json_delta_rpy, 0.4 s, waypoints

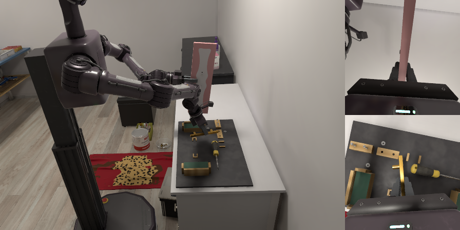R 590 7 81, 35 2 -94, 12 -99 2, 10. L 575 161 321, 98 -17 -12, 17 99 0, 17. Base. Camera 320 -1122 863, 8 86 -50, 99 -13 -7

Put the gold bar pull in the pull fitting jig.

{"right": {"position": {"x": -45.3, "y": -7.3, "z": 4.4}, "rotation": {"roll": 1.3, "pitch": 2.9, "yaw": 31.0}, "grip": 0.00}, "left": {"position": {"x": -0.2, "y": 0.5, "z": 1.0}, "rotation": {"roll": -0.1, "pitch": -0.4, "yaw": 0.0}, "grip": 0.00}, "base": {"forward": 0.0, "left": 0.2, "turn_left": 0.0}}
